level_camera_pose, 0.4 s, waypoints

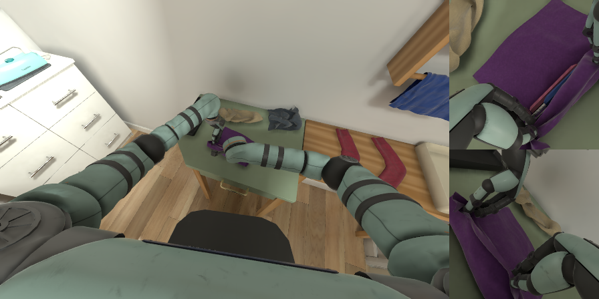R 44 580 343, 0 100 0, 24 0 97, 0, tips 13 35 105, 18 41 105, 4 39 106. L -56 600 409, -28 77 -58, -47 -63 -61, 0, tips 13 -35 103, 18 -46 104, 3 -46 103. Base. Camera 1401, -1 85 52, 100 1 0
R511645336500600500524500597000t500500500i500500500m500500500 L486650352472577442453437439000t500500500i500500500m500500500 B500500500

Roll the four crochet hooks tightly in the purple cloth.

Rt501514495i498492496m500494497 Lt501492497i499506498
